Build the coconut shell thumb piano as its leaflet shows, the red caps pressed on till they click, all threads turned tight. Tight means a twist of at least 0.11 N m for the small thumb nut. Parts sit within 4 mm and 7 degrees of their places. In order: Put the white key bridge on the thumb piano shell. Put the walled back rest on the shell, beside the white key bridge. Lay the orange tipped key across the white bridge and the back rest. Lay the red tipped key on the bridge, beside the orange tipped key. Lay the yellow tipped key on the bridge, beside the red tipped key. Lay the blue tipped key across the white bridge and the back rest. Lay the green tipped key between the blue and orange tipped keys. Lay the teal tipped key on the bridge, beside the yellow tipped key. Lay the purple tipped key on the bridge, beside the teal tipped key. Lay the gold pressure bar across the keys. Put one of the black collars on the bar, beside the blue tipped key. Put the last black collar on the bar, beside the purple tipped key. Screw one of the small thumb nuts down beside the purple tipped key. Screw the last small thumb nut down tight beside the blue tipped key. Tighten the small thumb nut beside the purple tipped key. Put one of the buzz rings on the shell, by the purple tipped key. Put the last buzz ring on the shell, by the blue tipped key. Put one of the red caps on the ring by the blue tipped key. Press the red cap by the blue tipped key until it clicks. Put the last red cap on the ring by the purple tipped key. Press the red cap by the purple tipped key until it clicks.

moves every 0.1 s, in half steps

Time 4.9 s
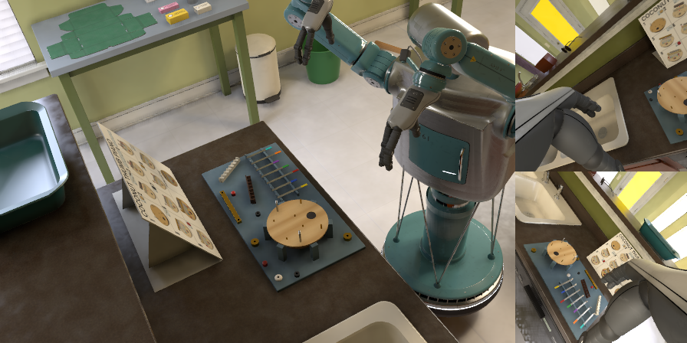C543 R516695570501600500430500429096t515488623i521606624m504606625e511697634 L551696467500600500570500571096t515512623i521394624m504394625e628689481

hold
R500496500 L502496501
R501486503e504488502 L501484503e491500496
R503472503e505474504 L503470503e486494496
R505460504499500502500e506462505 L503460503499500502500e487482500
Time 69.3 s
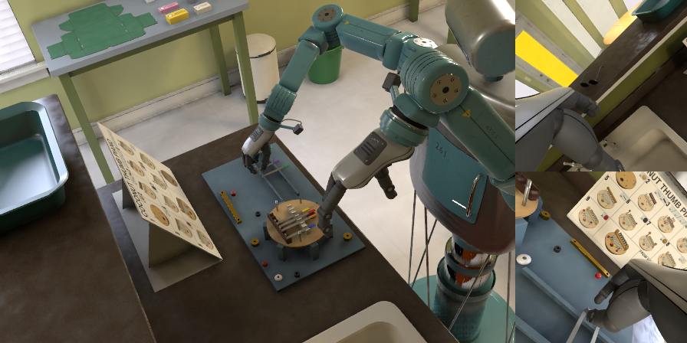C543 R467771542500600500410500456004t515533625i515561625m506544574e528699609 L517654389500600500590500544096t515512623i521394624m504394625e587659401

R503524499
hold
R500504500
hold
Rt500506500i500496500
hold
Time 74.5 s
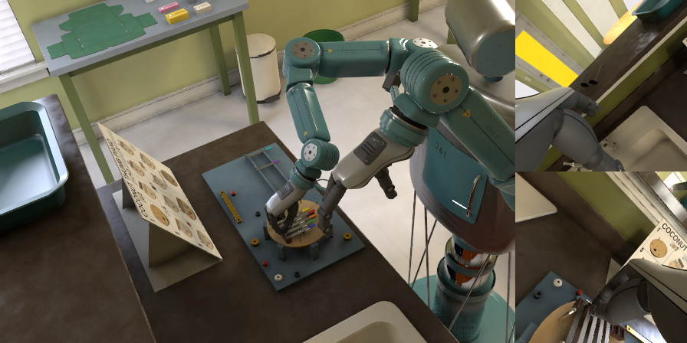C543 R482759473493600497406493467000t515542624i517554625m506545563e504690552 L517654389500600500590500544096t515512623i521394624m504394625e587659401

hold
Rt502507498i501493498
Rt500502499i500498499
Rt500499500i500501500
R498498499t500499500
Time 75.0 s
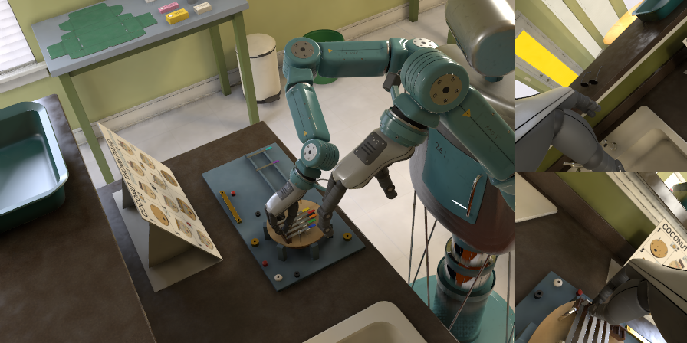C543 R482759473493600497406493467000t515541624i517555625m506545563e504690552 L517654389500600500590500544096t515512623i521394624m504394625e587659401

Rt500498500i500502500
Rt500498500i500502500
Rt500497500i499503500
Ri500501500
Rt500497500m500498503
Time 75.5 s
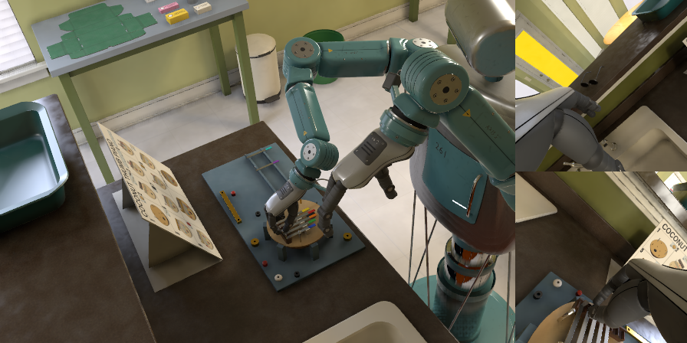C543 R482759473493600497406493467000t515538624i516557625m506545563e504690552 L517654389500600500590500544096t515512623i521394624m504394625e587659401

Rt500497500i499501500m500498505
Ri499501500m500499508
R502492501
R502480501t500498500i499502500m500500504
R500464500i500502500m500500502
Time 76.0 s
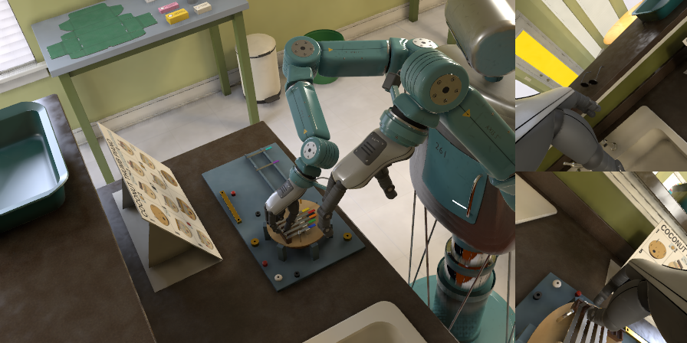C543 R482757473493600497406493467001t515535624i516559625m506543571e504689553 L517654389500600500590500544096t515512623i521394624m504394625e587659401

R498458504m500500502
R494466523m500500502
R485482546500498500500e504486548
R477492573501496498500e510488573
R473496591
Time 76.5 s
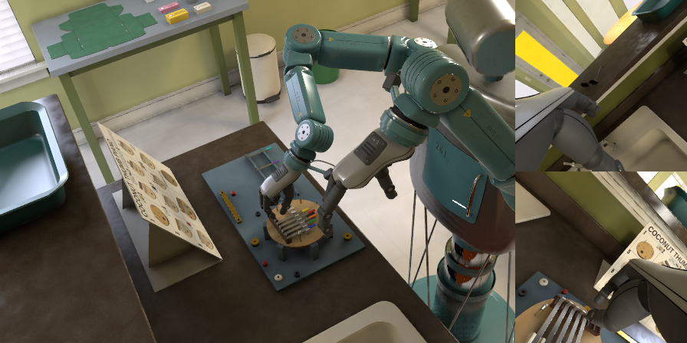C543 R480750481494600497406493466003t515534624i516560625m506543574e506685563 L517653389500600500590500544096t515512623i521394624m504394625e587659401

R472498599502496496500
R471500601
R469500600501496498500
R469502600501496498500e540510589
R471504601503496497500
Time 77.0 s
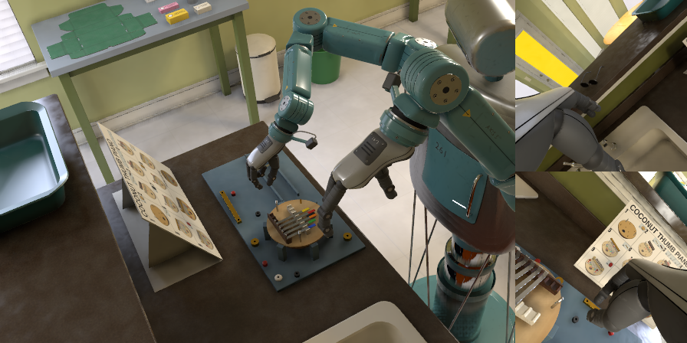C543 R472750508496600497407495462003t515534624i516560625m506543574e514688589 L517654389500600500590500544096t515512623i521394624m504394625e587659401

R471506601
R471508601501496498500
R469508600501496498500
R469510600502496496500
R470512598
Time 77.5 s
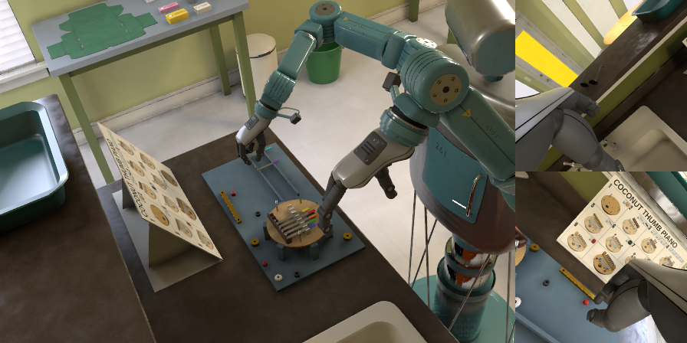C543 R464752535498600499409497459003t515534624i516560625m506543574e526694607 L517653389500600500590500544096t515512623i521394624m504394625e587659401

R472516599501496498500
R472520597503496499500
R471528595503496499500
R473536587
R480538561501498498500
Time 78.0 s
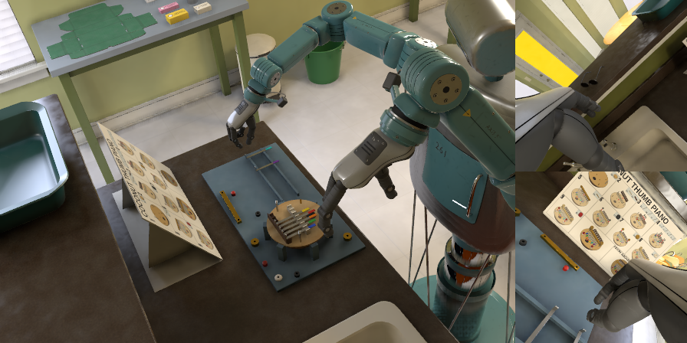C543 R457758560499600499410499456003t515534624i516560625m506543574e535700615 L517654389500600500590500544096t515512623i521394624m504394625e587659401

R490534535
R495520515
hold
R500502500
hold
hold
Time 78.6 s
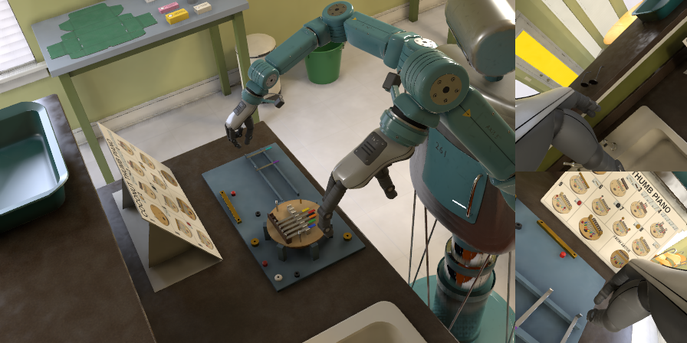C543 R456763564500600500410500456003t515533624i516560625m506543574e536700615 L517654389500600500590500544096t515512623i521394624m504394625e587659401

R500518500
R500536500
R501544503
R499540502502500501500
R500532500
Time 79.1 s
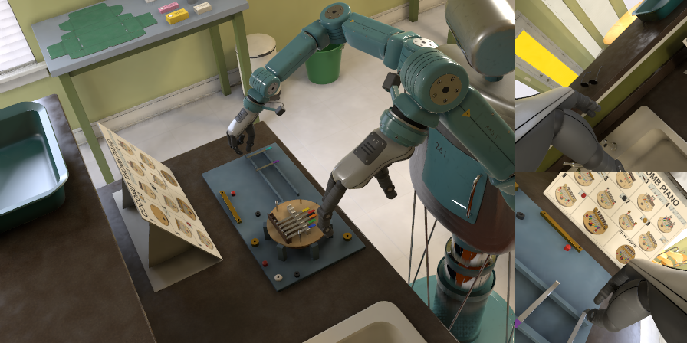C543 R456771565500600500410500456003t515533624i516560625m506543574e534701614 L517654389500600500590500544096t515512623i521394624m504394625e587659401

R500524500
R500514500
R500504500
hold
Rt500503500i500498500
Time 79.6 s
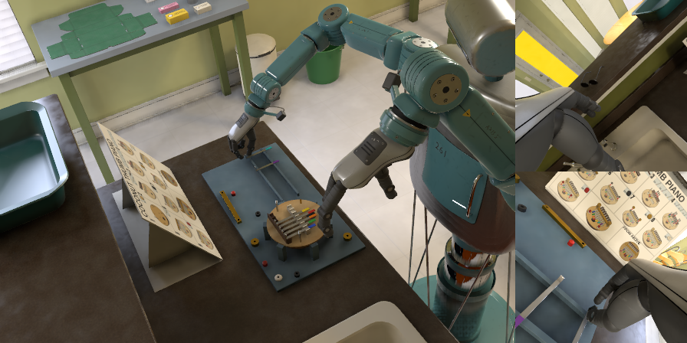C543 R456774565500600501410500456003t515534624i516560625m506543574e533701613 L517654389500600500590500544096t515512623i521394624m504394625e587659401

Rt500505500i500496500
Rt500505500i500496500
Rt500505500i500495500
Rt500505500i500495500
Rt500505500i500495500
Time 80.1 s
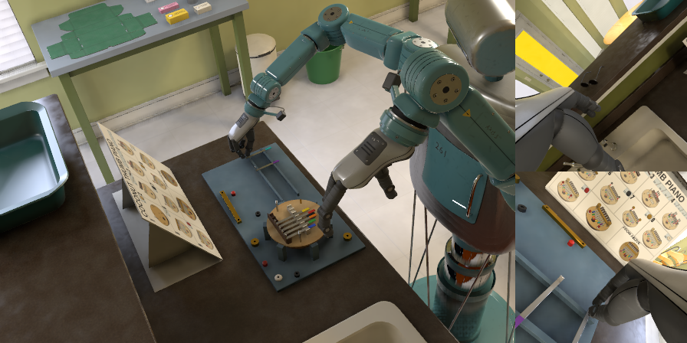C543 R456774565500600501410500456000t515540625i516555626m506543574e534701613 L517654389500600500590500544096t515512623i521394624m504394625e587659401

R500498500t500502499i500497499
R500490500t501506497i501494497m500500499
R501478498t501509496i502490495m500500497
R502456490t502512495
R506438478500502500500t502514496i502491496m500500497
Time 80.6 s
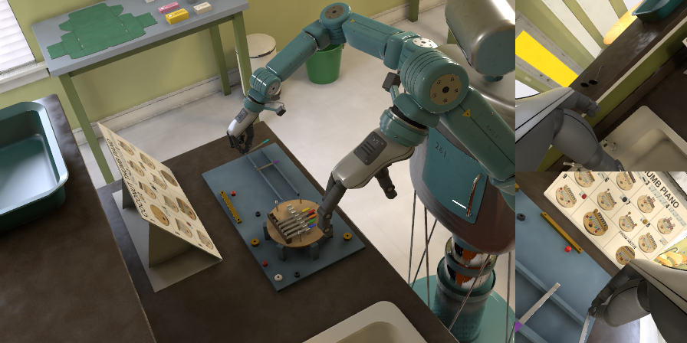C543 R456768563499600500410500456000t515541624i517553625m506543571e535701614 L517654389500600500590500544096t515512623i521394624m504394625e587659401

R511432452500504500500m500500497
R518436429500504500500i502489497m500500497
R523448412501504498500
R525458404501506498500t501510497i501487496m500500497e462474469
R527468400500506500500e456472462
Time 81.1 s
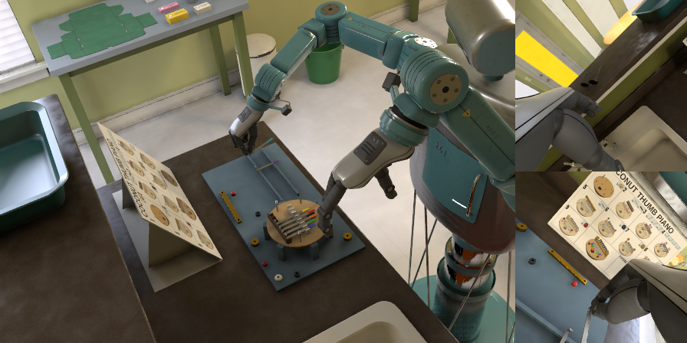C543 R461754543500600501408500460000t515542624i517553626m506543567e530697610 L517653389500600500590500544096t515512623i521394624m504394625e587659401

R527474398500506500500e452474451
R527482398498506499500t503512496i502489496m500500497e453476445
R526484397498504499500e451472435
R526488397500504500500
R528490396500506500500i501492497m500501499
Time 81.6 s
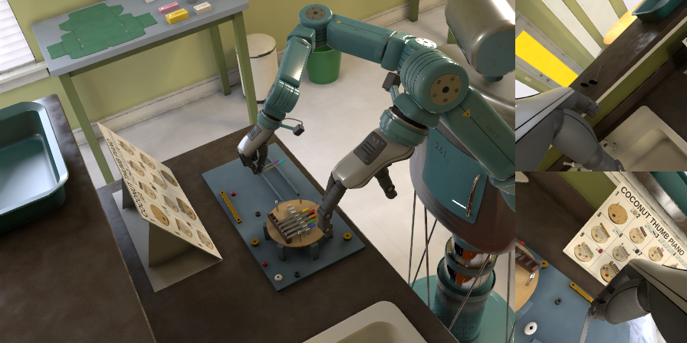C543 R468749516500600501406500465000t515540625i517551625m507543564e517690595 L517654389500600500590500544096t515512623i521394624m504394625e587659401

R528494396500506500500
R527496395500506500500e460480406
R526500397500506500500e466480403
R525502404
R522508424497504501500
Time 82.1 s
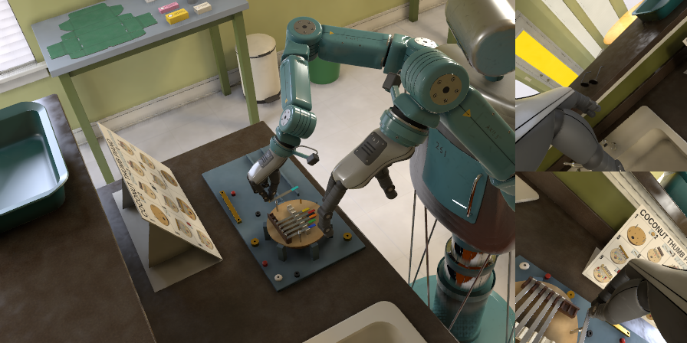C543 R475749489500600501405500469000t515540625i517551625m506544563e507686571 L517654389500600500590500544096t515512623i521394624m504394625e587659401

R515516449
R506526477
R501532494500500500500
R500524500
hold
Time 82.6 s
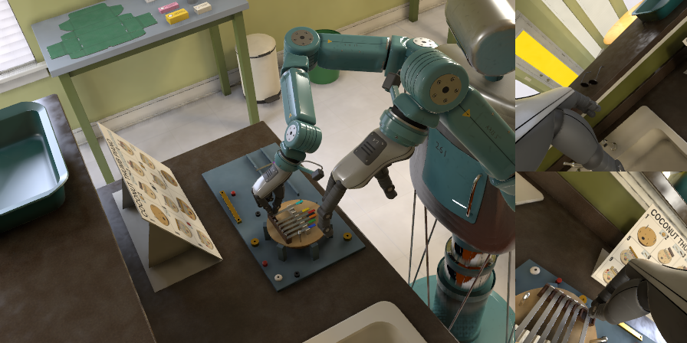C543 R476755485500600500404500470000t515540625i517551625m506544563e505689564 L517654389500600500590500544096t515512623i521394624m504394625e587659401

hold
hold
R499502502499504502500
R499506502498508504500
R499508502498510504500
R501506503498510504500
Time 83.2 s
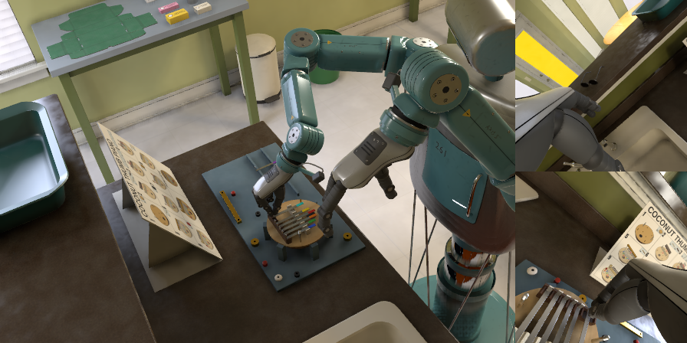C543 R476756485498600499403498475000t515540625i517551625m506544563e505690563 L517654389500600500590500544096t515512623i521394624m504394625e587659401

R501508503498506504500
R502512501e500498496
R500510500e500496500
R498506499500496500500t503514495i501493497m500501499
R500506500
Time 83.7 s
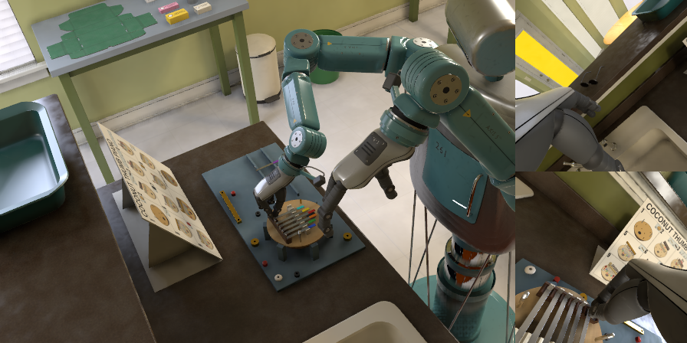C543 R476758485496600499403496476000t515540625i517551625m506544563e505690563 L517654389500600500590500544096t515512623i521394624m504394625e587659401

R500504500500496500500
R498504499500494500500
R496504498
R496506498500496500500
hold
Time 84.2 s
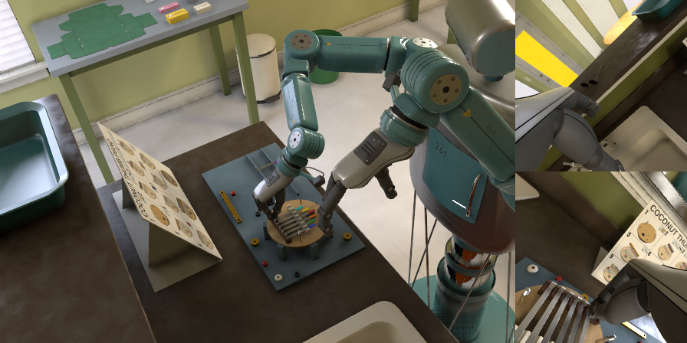C543 R476759485496600498404496473000t515540625i517551625m506545562e505691563 L517654389500600500590500544096t515512623i521394624m504394625e587659401

R498502499500498500500
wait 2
Rt503511496i501495498
Rt501504499i500498500
Rt500499500i500501500
Rt500499500i500502501
Rt500499500
Rt500499500i499504501
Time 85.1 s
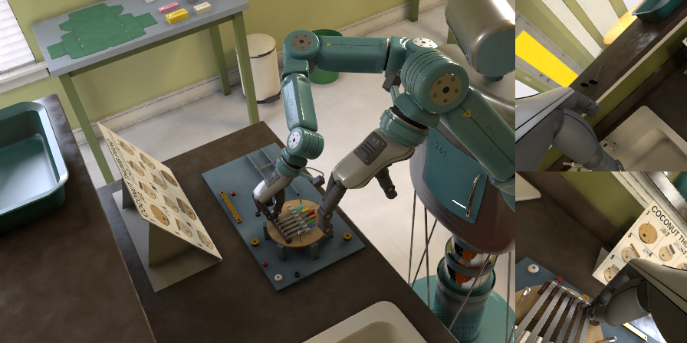C543 R476759485496600498404496472000t514537625i517552626m506545562e505691563 L517654389500600500590500544096t515512623i521394624m504394625e587659401

Rt500496499i498508501m500499502
Rt501493499i498512500m500499506
Rt500496499i498513499m500500507
Rt501500500i500505499m500500506
R500498500t500503500i500499499m500501504
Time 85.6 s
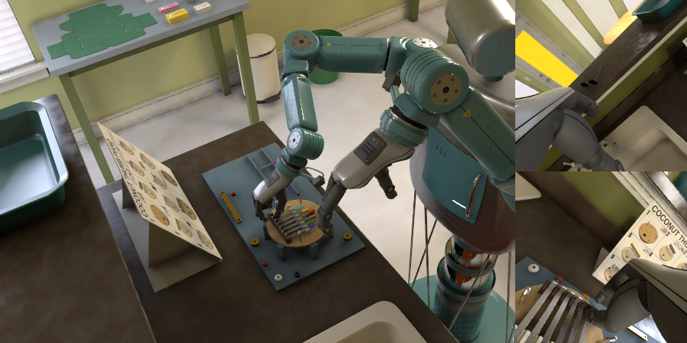C543 R476760485496600498404496472006t515532625i515563626m507544570e505691563 L517654389500600500590500544096t515512623i521394624m504394625e587659401

R500488500m500500502
R500476500t500500499i500499500m500500502
R500464500t500499500
R499458506m500500502
R495466529500498500500
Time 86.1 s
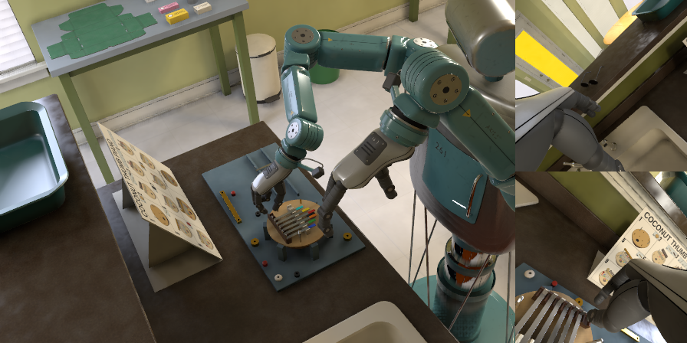C543 R475752486496600498404496472004t515533624i516561626m507544573e505688565 L517654389500600500590500544096t515512623i521394624m504394625e587659401

R489482557501496498500
R483492585501494498500m500499501e521500587
R480498601501492498500e534502597
R480502605501490498500e541512603
R480506605501492498500e546520596
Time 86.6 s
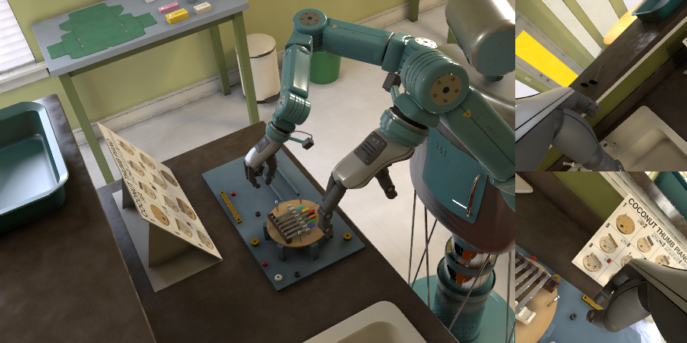C543 R471751509498600499406497465004t515533624i516561626m507544574e512689586 L517654389500600500590500544096t515512623i521394624m504394625e587659401

R477508606501492498500e552522588
R479512607501492498500e552524582
R479518607501492498500e554526574
R478522604501492498500e553524562
R478532600502492496500
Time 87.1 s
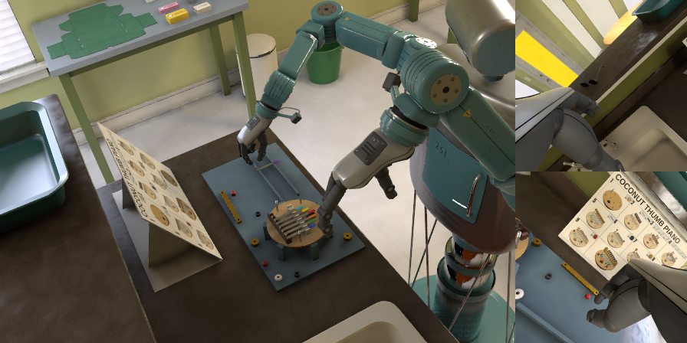C543 R465755537499600499409499458004t515533624i516561626m507544574e527695607 L517654389500600500590500544096t515512623i521394624m504394625e587659401

R482540591503494499500
R488544565503496499500
R493540534
R497524512500498500500
R500510504
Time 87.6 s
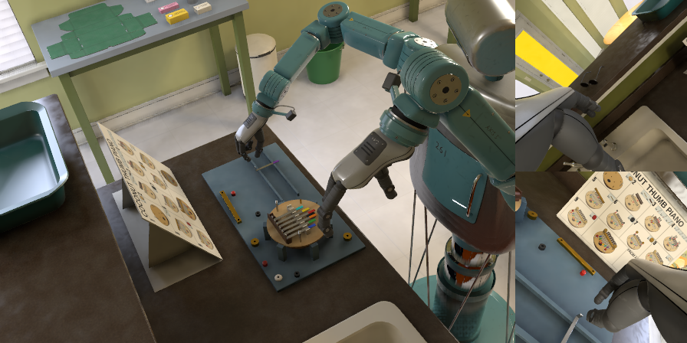C543 R463764549500600500411500455004t515533624i516561626m507544574e533699613 L517654389500600500590500544096t515512623i521394624m504394625e587659401

hold
hold
hold
R500516500
R500534500500502500500
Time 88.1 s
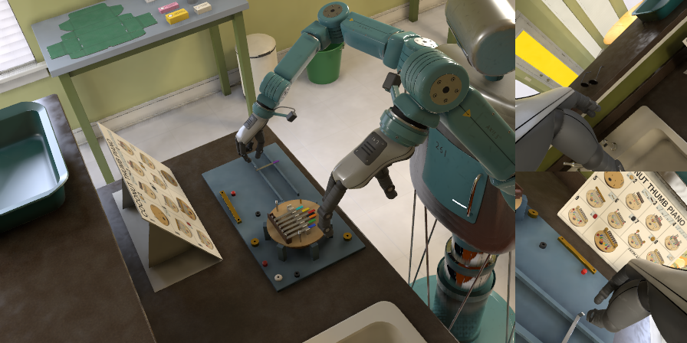C543 R463766549500600500410500456004t515533624i516561626m507544574e533699613 L517654389500600500590500544096t515512623i521394624m504394625e587659401

R499542502
R500540500
R500532500
R500522500
hold
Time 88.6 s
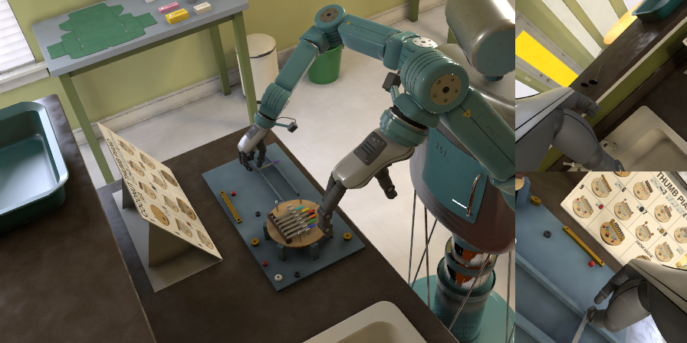C543 R463774549500600500410500456004t515533624i516561626m507544574e531700611 L517654389500600500590500544096t515512623i521394624m504394625e587659401

R500504500
hold
Rt500506500i500495500
hold
Ri501494500
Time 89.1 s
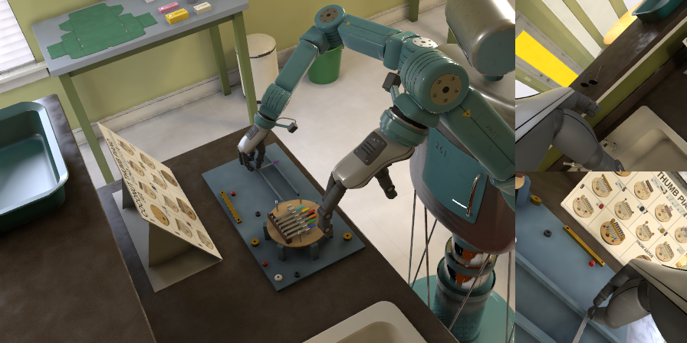C543 R463774549500600500410500456000t515538625i516557626m507544574e531701611 L517654389500600500590500544096t515512623i521394624m504394625e587659401

Rt500505500i501494500
R500494500t500505500i501494500
R500482500t501504499
R501462494t501508497i501492497m500500498
R502440486t501511495i502489495m500500497
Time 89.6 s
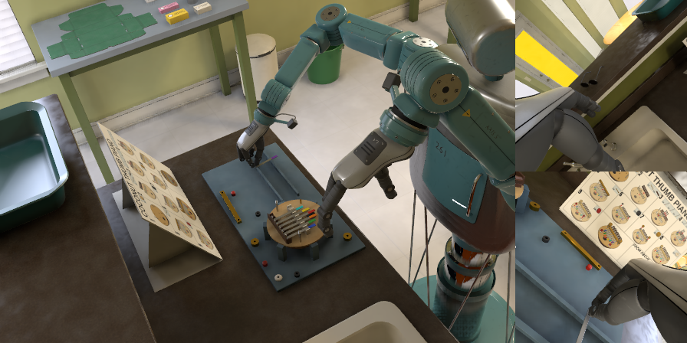C543 R463769549500600499410500456000t515541624i516553626m507544573e531700612 L517654389500600500590500544096t515512623i521394624m504394625e587659401

R507428466501504498500t501511496m500500497
R511426439501506498500t501511496i502489496m500500497
R515436415502506501500m500500497e458470463
R517450402502506501500m500500497e450464450
R519462397500508500500e447466438
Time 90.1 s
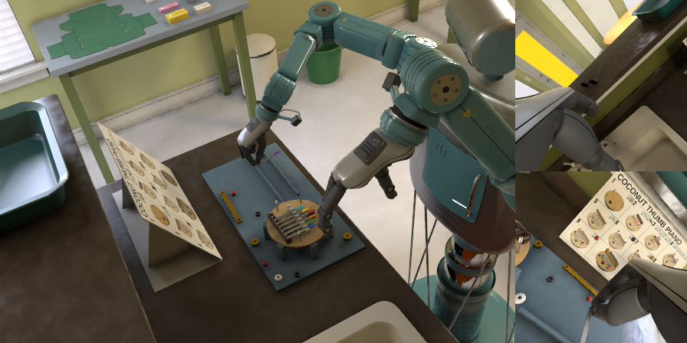C543 R467753529500600500408500461000t515541624i517553626m507544568e524694605 L517654389500600500590500544096t515512623i521394624m504394625e587659400

R520472395500508500500m500500497e446464426
R519478392500508500500
R520484390500508500500
R520492390498508499500m500500497
R519496392498506499500
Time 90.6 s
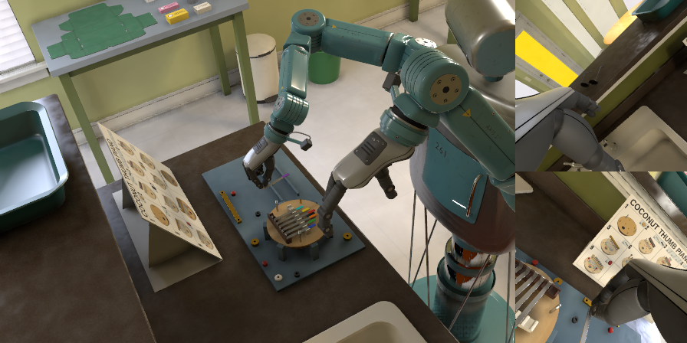C543 R472748501500600500405500468000t515541624i517553626m507544564e511687583 L517654389500600500590500544096t515512623i521394624m504394625e587659401

R517502406500506500500e472484408
R515510430t502511497m500501499
R509520458499502502500
R503532484
R499532497
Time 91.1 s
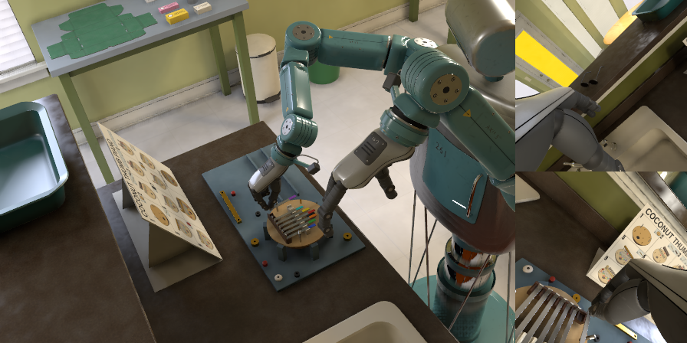C543 R474753488500600500404500470000t515541624i517553626m507545563e506686566 L517654389500600500590500544096t515512623i521394624m504394625e587659401

hold
R500504500
hold
hold
R502504501499504502500
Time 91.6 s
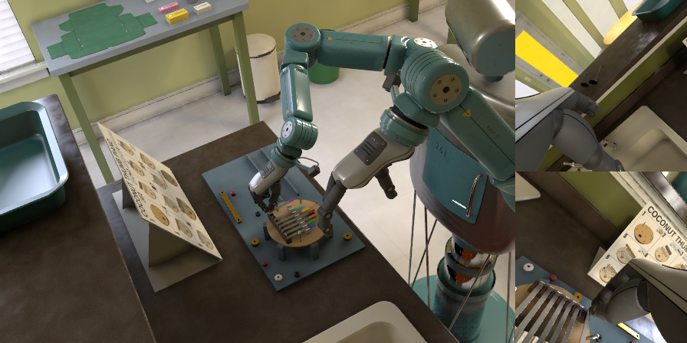C543 R474754488500600500404500471000t515541624i517553626m507545563e506688566 L517654389500600500590500544096t515512623i521394624m504394625e587659401

R504506502497508505500
R505506503497508507500
R505504503497508507500
R504506502497508505500
R504508502498506504500
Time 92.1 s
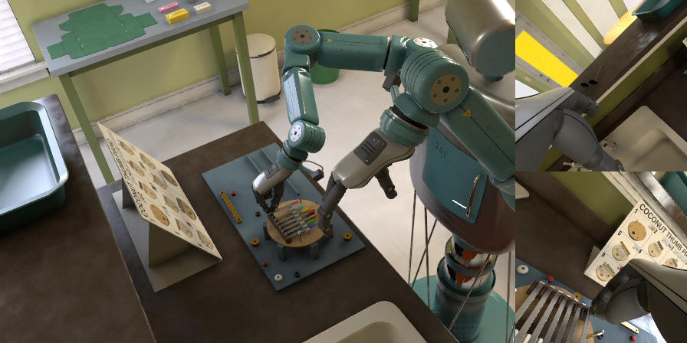C543 R475756488494600498403494478000t515541624i517553626m507545563e505689566 L517654389500600500590500544096t515512623i521394624m504394625e587659401

R502510501499502502500
R500510500499498502500
R500508500500496500500
R500506500500496500500
R499504502500496500500
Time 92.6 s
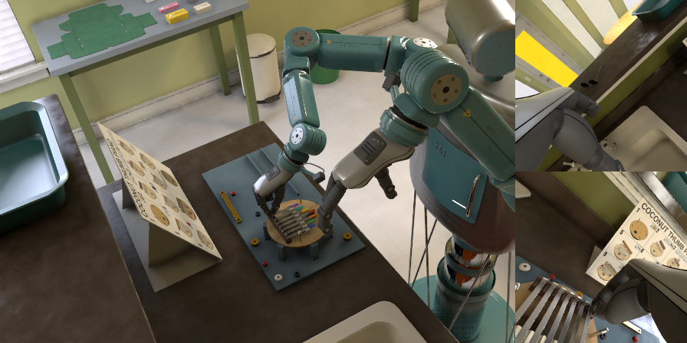C543 R475758488493600497403493476000t515541624i517553626m507545563e505690566 L517654389500600500590500544096t515512623i521394624m504394625e587659401

R497504501500496500500
R498504499500496500500
R498504499500496500500t503511496
R498504499500496500500
R496504498500496500500
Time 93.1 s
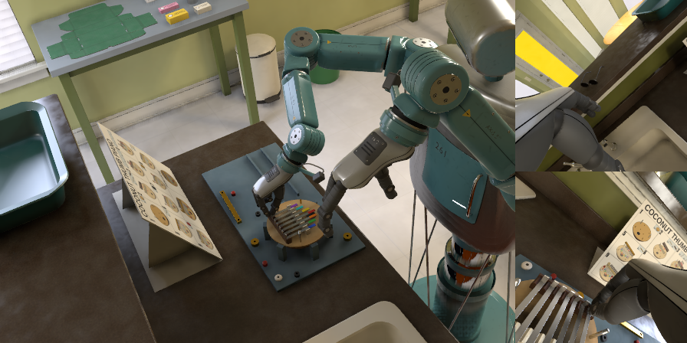C543 R475759488493600497404493472000t515542624i517553626m507545563e505691567 L517654389500600500590500544096t515512623i521394624m504394625e587659401

hold
hold
hold
hold
Rt501505498i500495498
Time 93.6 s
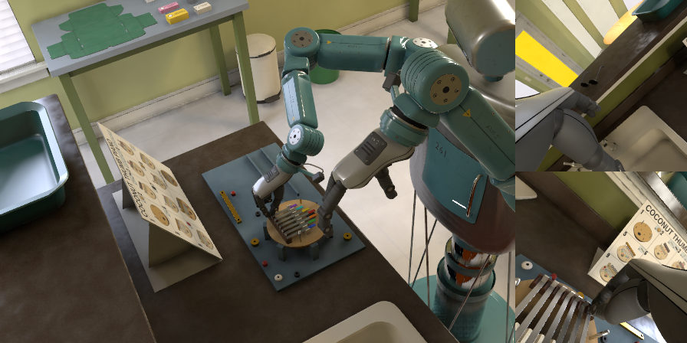C543 R475759488494600497404493472000t515542624i517553626m507545563e505691567 L517654389500600500590500544096t515512623i521394624m504394625e587659401

Rt500499500i500499500
Ri500501500
Rt500499500i500502500
Rt500498500i500502500
Ri500503500
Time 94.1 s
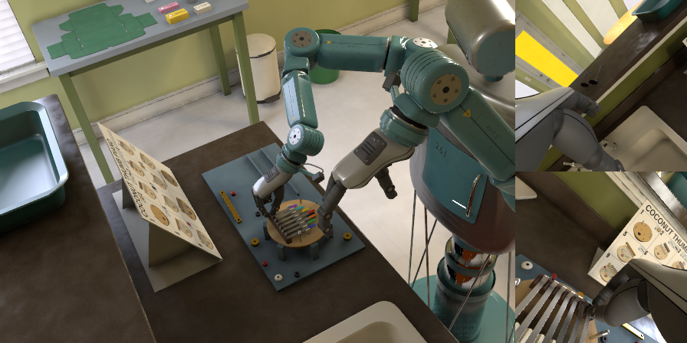C543 R475759488494600497404493472000t515539625i517555626m507545563e505691567 L517654389500600500590500544096t515512623i521394624m504394625e587659401

Rt500495500i499505500m500499504
Rt500496500i499504500
Ri499502500m500499508
hold
R500494500
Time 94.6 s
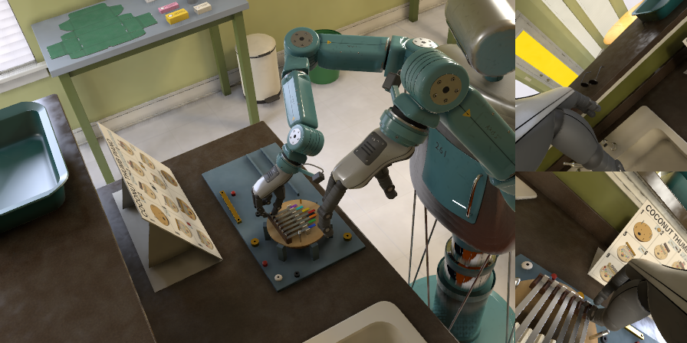C543 R475759488494600497404493472001t515534625i516559626m507543571e505691567 L517654389500600500590500544096t515512623i521394624m504394625e587659401

R500482500m499500502
R500468500t500496500i499504500m499500502e504478506
R499458502t500493500i499507500m500500502e506470507
R487462514501498498500m500500502e506480516
R465474532501496498500e510492536
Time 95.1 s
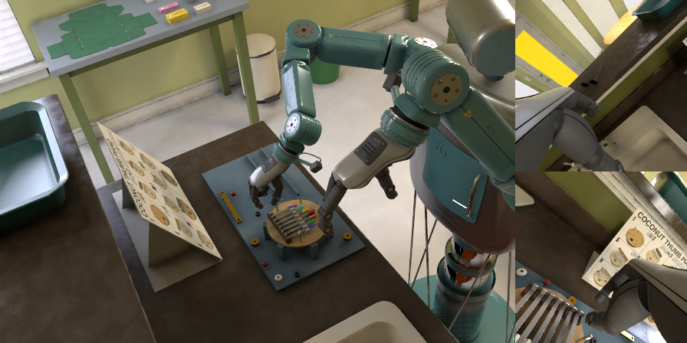C543 R473751490494600497405494471010t515528625i515565626m506543574e506687569 L518654389500600500590500544096t515512623i521394624m504394625e587659401

R442490553502494496500e513502548
R427502567503490495500e514508551
R420516573503490495500e513514548
R419526575502490496500e511518538
R424540568502490496500
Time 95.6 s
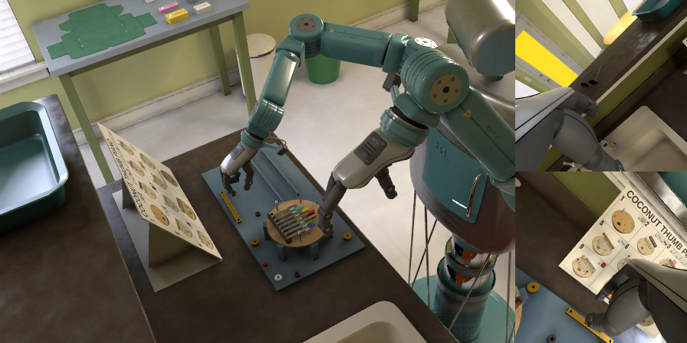C543 R454754508499600498407498463011t515528625i515565626m506543574e510689581 L517654389500600500590500544096t515512623i521394624m504394625e587659401

R431556563503490497500
R449564547
R472558527500496500500
R490540508500498500500
R497520501
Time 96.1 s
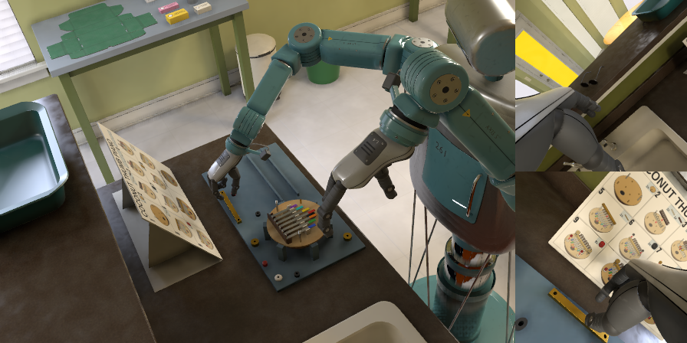C543 R445767516500600500409500459011t515528625i515565626m506543574e509696582 L517654389500600500590500544096t515512623i521394624m504394625e587659401

hold
hold
hold
R501518503
R500536504500502500500
R498546504e497514492
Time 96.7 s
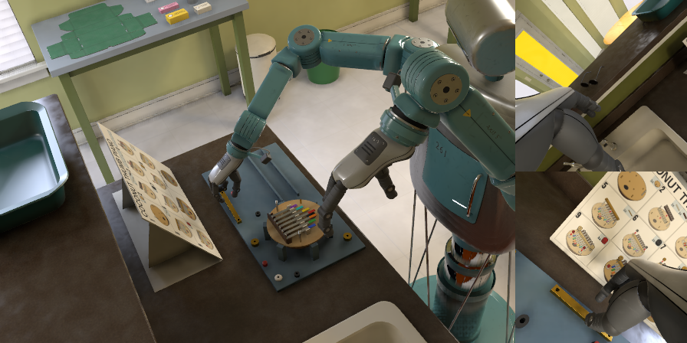C543 R445771517500600500409500459011t515528625i515565626m506543574e509698581 L517654389500600500590500544096t515512623i521394624m504394625e587659401

R499544502e493514486
R500534500
R500524500
R500512500
hold
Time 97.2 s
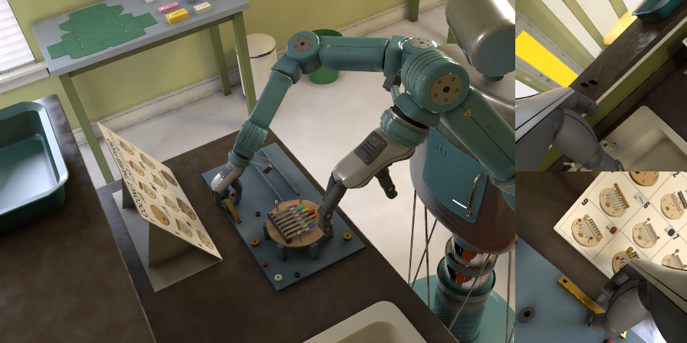C543 R444779517500600500409500460012t514528624i515565626m506543574e508701579 L518653389500600500590500544096t515512623i521394624m504394625e587659401

Rt501500500
Rt501506500i501493500
hold
Ri501493500
Rt500506500i500497499
R502506501t500503500
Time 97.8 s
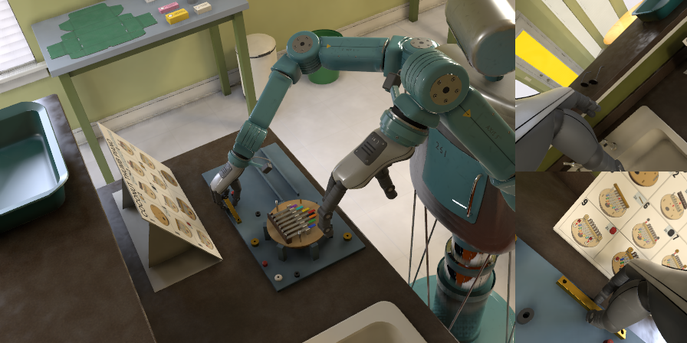C543 R444779516500600500409500460005t515532625i515561627m506543574e508701579 L517654389500600500590500544096t515512623i521394624m504394625e587659401

Rt500505499i501492498m500500499
Rt501506497i502489497m500500497
hold
R504500502m500500497
R504490502m500500497
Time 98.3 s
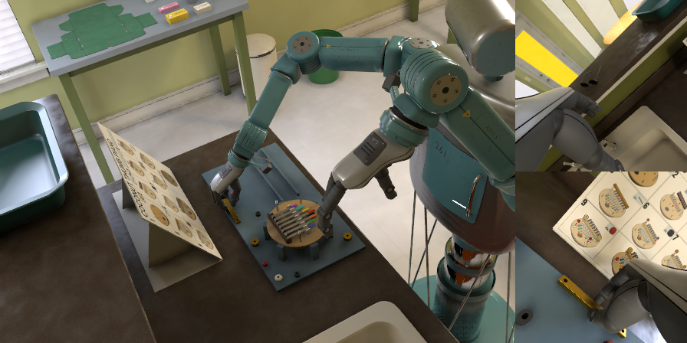C543 R444778516500600500409499460001t515535623i516559626m506544571e508701579 L517654389500600500590500544096t515512623i521394624m504394625e587659401

R504470500m500500497
R504442495t501508499m500500497
R517426486t501509498i501492498m500500497
R533418471t501511497i501491497m500500497
R550422459t501512496i501489496m500500497e504460502
